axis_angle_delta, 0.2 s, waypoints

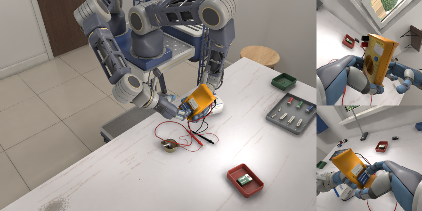R 359 484 152, -87 -16 -46, 5 92 -40, 57, tips 13 5 104, 20 74 105, 5 74 105, -9 34 55. L 324 502 126, 98 -20 5, -21 -94 28, 66, tips 12 -2 104, 17 -83 106, 3 -79 106, -10 -79 103. Camera 914 975 791, -51 -56 -66, -73 68 -1

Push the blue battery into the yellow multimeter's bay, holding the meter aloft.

right position: -0.2 0.1 -0.3; rotation: -0.81 -0.56 0.16 1.5; gripper: 5.6; thumb: 0.0 0.0 0.0; index: 0.0 0.0 0.0; middle: 0.0 0.0 0.0; ring: 0.0 0.0 0.0
left position: 0.0 0.0 0.0; rotation: 0.73 0.54 -0.43 0.1; gripper: 5.1; thumb: 0.2 -3.7 -0.6; index: 0.0 1.1 0.2; middle: 0.0 1.2 -0.1; ring: 0.0 0.6 0.0
